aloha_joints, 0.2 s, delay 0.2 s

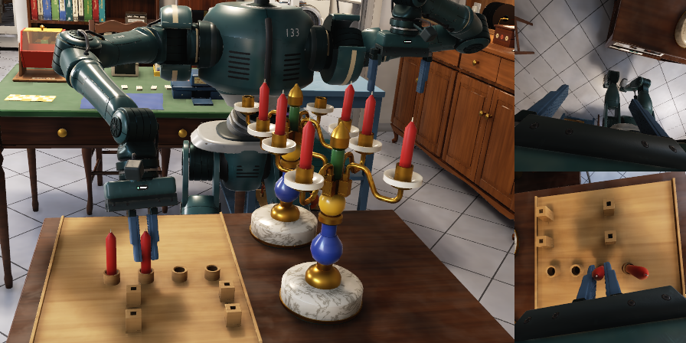R joints 94 41 -107 69 -90 53 20, 654 -286 58, 42 8 -90, 18 -98 -1, 15. L joints 136 77 -99 135 -56 107 -117, 260 282 252, 0 0 -100, 0 -100 0, 110. Torso joints 322. Base. Camera 1520 -290 543, -91 19 -36, 18 98 7
[2.376, 1.339, -1.726, 2.355, -0.980, 1.873, -2.046, 1.00, 1.637, 0.716, -1.865, 1.205, -1.573, 0.933, 0.350, 0.14, 0.322, 0.000, 0.000, 0.000]

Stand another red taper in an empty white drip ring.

[2.376, 1.339, -1.726, 2.355, -0.980, 1.873, -2.046, 1.00, 1.660, 0.721, -1.856, 1.213, -1.566, 0.961, 0.347, 0.00, 0.322, 0.000, 0.000, 0.000]
